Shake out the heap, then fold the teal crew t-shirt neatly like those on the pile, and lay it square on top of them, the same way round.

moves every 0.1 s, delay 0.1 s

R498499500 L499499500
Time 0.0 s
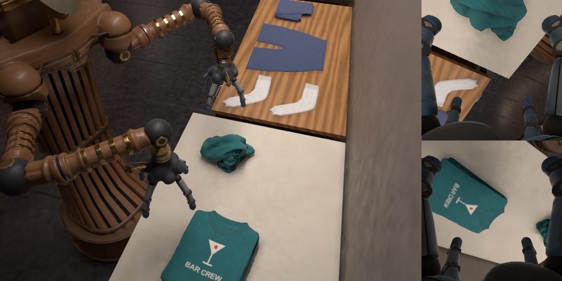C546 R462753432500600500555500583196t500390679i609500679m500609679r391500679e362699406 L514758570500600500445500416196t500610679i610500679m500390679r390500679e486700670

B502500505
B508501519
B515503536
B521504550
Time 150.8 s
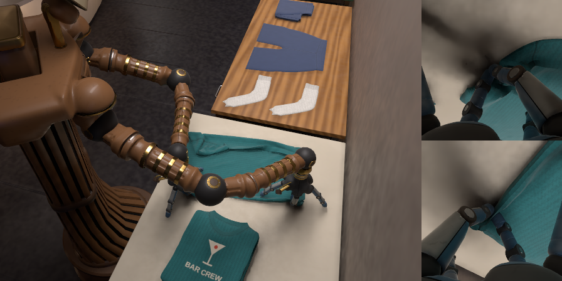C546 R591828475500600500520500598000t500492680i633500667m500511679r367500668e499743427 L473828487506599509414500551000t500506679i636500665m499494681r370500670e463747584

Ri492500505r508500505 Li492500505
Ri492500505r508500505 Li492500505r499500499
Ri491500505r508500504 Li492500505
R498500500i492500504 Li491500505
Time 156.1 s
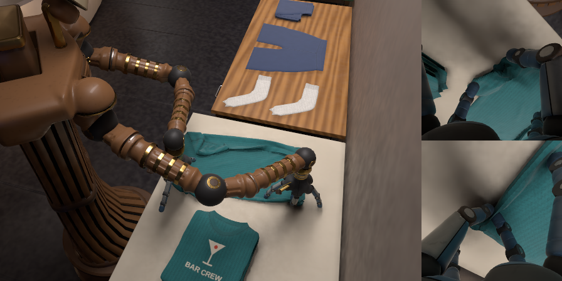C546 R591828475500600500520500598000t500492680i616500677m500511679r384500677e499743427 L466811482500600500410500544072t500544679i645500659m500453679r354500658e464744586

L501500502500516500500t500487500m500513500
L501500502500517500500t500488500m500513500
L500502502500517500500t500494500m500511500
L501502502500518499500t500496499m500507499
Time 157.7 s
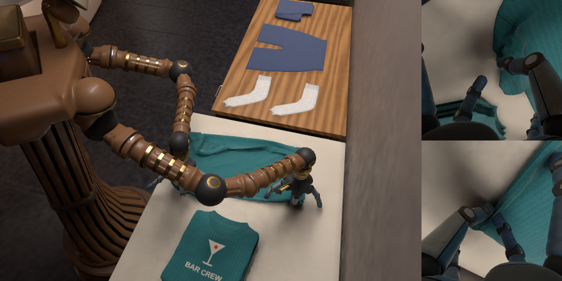C546 R591828475500600500521500598000t500492680i616500677m500511679r384500677e499743427 L470818485500600500497500600032t500526679i644500660m500475679r354500658e465738588

L502513503499515500500
L501517503499514500500
L501516503500508499500
L500514503e499504500
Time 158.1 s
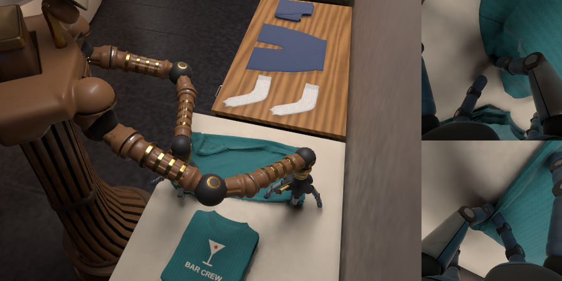C546 R591828475500600500521500598000t500492680i616500677m500511679r384500677e499743427 L472825486500600500520500598032t500526679i644500660m500474679r354500658e464741589

L499510503
L500506503500500500500
hold
hold
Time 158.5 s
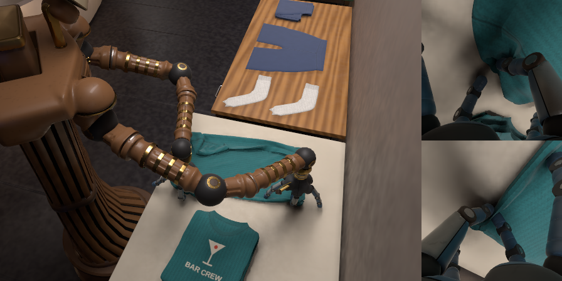C546 R591828475500600500521500598000t500492680i616500677m500511679r384500677e499743427 L472828487500600500521500598030t500523677i644500660m500474679r354500658e464742589

L499502500t500503502
Lt500504502
Lt500501502i502500498m500503500
Lt500498501m500505500
Lt500497501m500505500
Lt500497501i503500497m500506500
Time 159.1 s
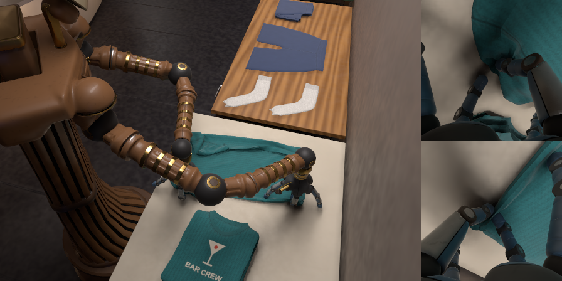C546 R591828475500600500521500598000t500492680i616500677m500511679r384500677e499743427 L472828487500600501521499598025t500521678i643500661m500477679r354500658e464742589

Lt500497501m500506500
Lt500497501m500506499
Lt500497501m500506499
Lt500497501m500506499
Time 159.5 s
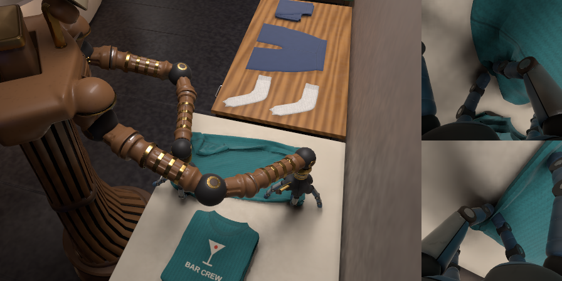C546 R591828475500600500521500598000t500492680i616500677m500511679r384500677e499743427 L472828487500600500521499598012t500515678i642500661m500484679r354500658e464742589

Lt500498501m500505500
Lt500498501m500505500
Lt500497501m500505500
Lm500505500
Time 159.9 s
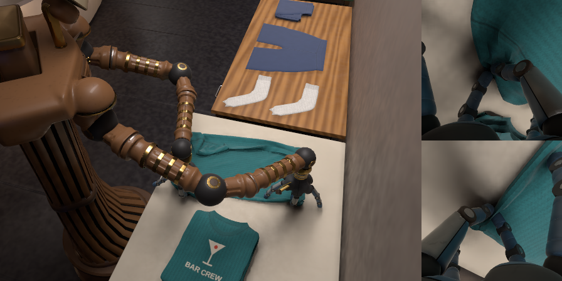C546 R591828475500600500521500598000t500492680i616500677m500511679r384500677e499743427 L472828487500600500521500598002t500511678i642500661m500489679r354500658e464742589

Lt500497501m500507501
Lt500502501m500507501
Lt500501500m500508499
Lt500491495i502500498m500518489r502500502
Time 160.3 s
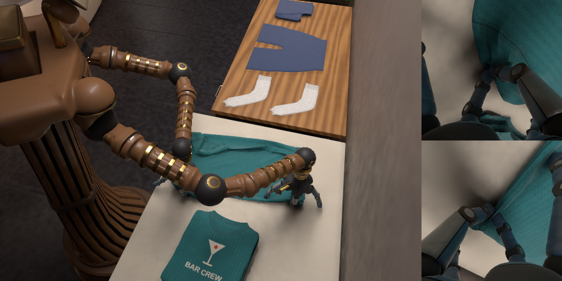C546 R591828475500600500521500598000t500492680i616500677m500511679r384500677e499743427 L472828487500600500521500598000t500508678i642500661m500493682r354500658e464742589

Lt500481488i498500501m500531477r505500505
Lt500475483i495500504m500540467r509500508
Lt500476483i493500505r509500507
Li495500504r508500506
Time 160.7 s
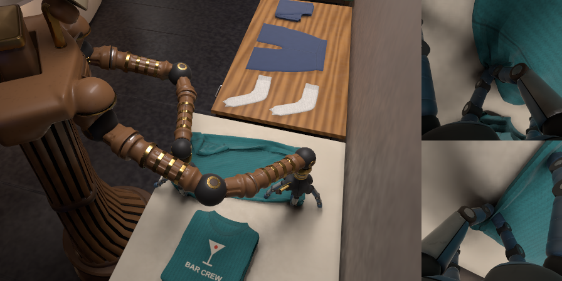C546 R591828475500600500521500598000t500492680i616500677m500511679r384500677e499743427 L472828487500600500521500598000t500506677i635500666m500494681r360500663e464742589

L498501500i497500502r508500506
Li499500500r508500505
Lr508500505
Li501500499
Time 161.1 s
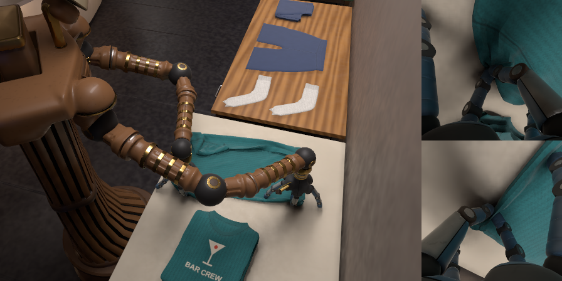C546 R591828475500600500521500598000t500492680i616500677m500511679r384500677e499743427 L472828487500600500521500598000t500506677i627500672m501494681r370500670e464742589

Lr506500504
Lr506500503
Li505500497
Lr502500501
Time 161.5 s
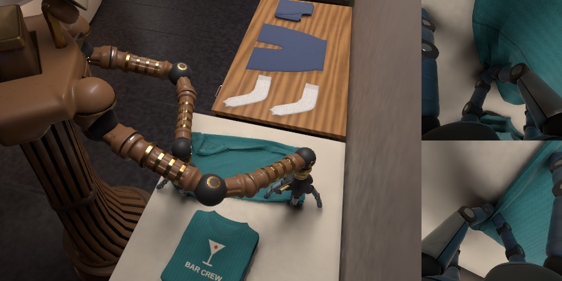C546 R591828475500600500521500598000t500492680i616500677m500511679r384500677e499743427 L472828487500600500521500598000t500506677i624500674m501494681r378500675e464742589

Lr503500501
Lr504500502
Lr503500501
Lr503500501
hold
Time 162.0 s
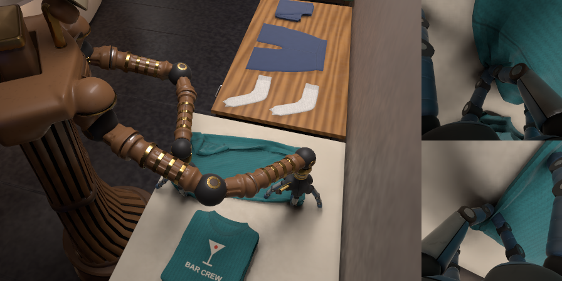C546 R591828475500600500521500598000t500492680i616500677m500511679r384500677e499743427 L472828487500600500521500598000t500506677i629500671m500494681r383500676e464742589

Lr502500501
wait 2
L498501500
L497501499
L495501497
L494501495
L493501494
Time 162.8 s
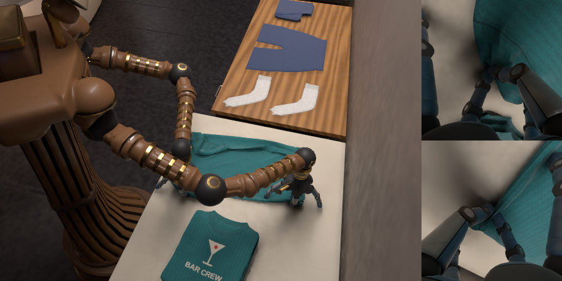C546 R591828475500600500521500598000t500492680i616500677m500511679r384500677e499743427 L472828486500600500521500598000t500506677i629500671m500494681r384500677e464742589

L493501494
L492501494
L492501494
L492501494
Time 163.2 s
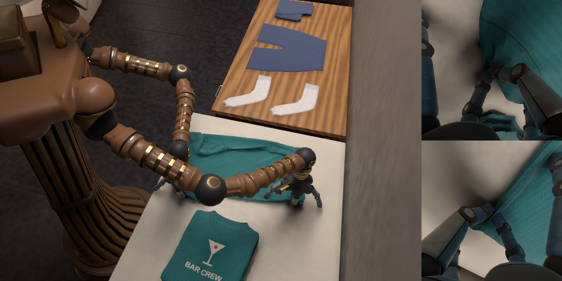C546 R591828475500600500520500598000t500492680i616500677m500511679r384500677e499743427 L469828483500600500521500598000t500506677i629500671m500494681r384500677e464743586

L493501494
L493501494
L492502494
L492502494
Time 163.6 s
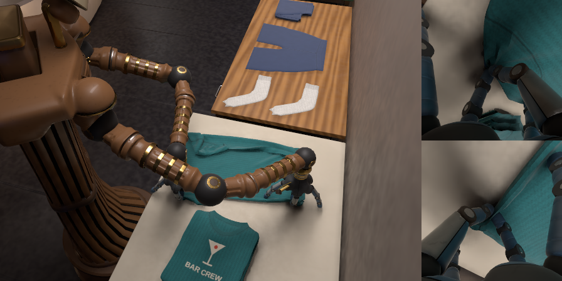C546 R591828475500600500520500598000t500492680i616500677m500511679r384500677e499743427 L467828481500600500521500598000t500506677i629500671m500494681r384500677e464743584

L492502494
L494502496
L495502498
hold
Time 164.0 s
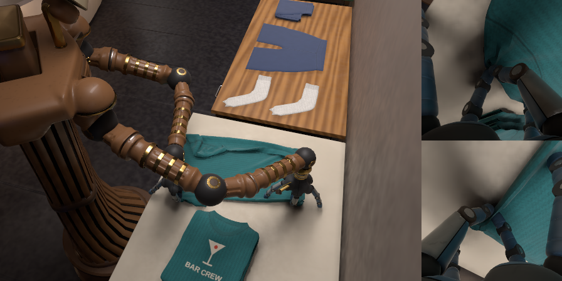C546 R591828475500600500520500598000t500492680i616500677m500511679r384500677e499743427 L465828479500600500521500598000t500506677i629500671m500494681r384500677e464744582

hold
hold
L497499499e501496498
L497496499e501496499
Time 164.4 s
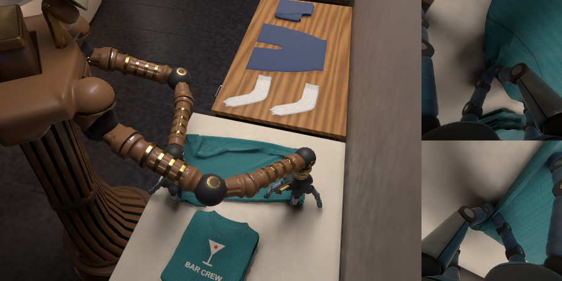C546 R591828475500600500520500598000t500492680i616500677m500511679r384500677e499743427 L465828478500600500521500598000t500506677i629500671m500494681r384500677e464744582

L498491500e501496500
L498487501
L499485501
L499486501
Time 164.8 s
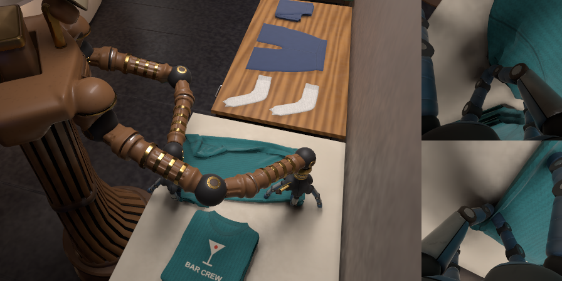C546 R591828475500600500520500598000t500492680i616500677m500511679r384500677e499743427 L465824478500600500521500598000t500506677i629500671m501494681r384500677e464741582

L499491500
Lm499538466
hold
L499499501t500480486i498500501m499534470r504500501
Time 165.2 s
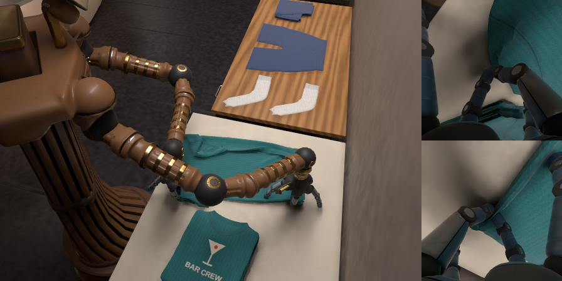C546 R591828475500600500520500598000t500492680i616500677m500511679r384500677e499743427 L465821478500600500521500598000t500505677i629500671m500494681r384500677e465740582

L499498501t500485489i496500502m500529477r506500502
L499493502500501500500t500498494i502500499m500514487r496500498
L499488504t500517501i511500492m500486499r479500489
L499486506500501500500t500537504i517500488m500467500r469500481
